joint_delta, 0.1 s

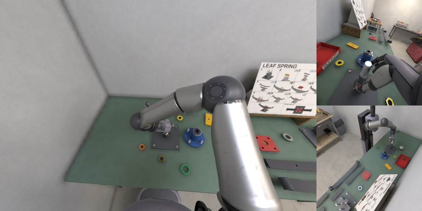R joints 121 -2 52 107 100 93 29, 430 -19 149, 52 -13 -85, -24 -97 0, 43, tips 13 1 105, 12 77 106, 5 36 62, -8 34 55. Torso joints 835. Base. Head 4 49. Camera 129 5 645, 66 5 -75, 7 -100 0

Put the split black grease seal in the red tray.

R433465455471463463532501t500500500i500500500m500500499r500500500 B500500500
